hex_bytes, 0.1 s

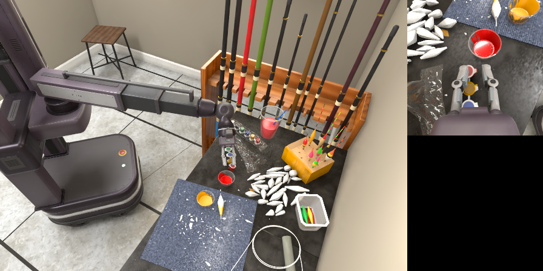R 91 803 598, 8 60 -80, -100 0 -9, 22. Camera 841, 0 74 68, 100 1 0

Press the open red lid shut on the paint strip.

7E680580A7F27BE7F0C4B
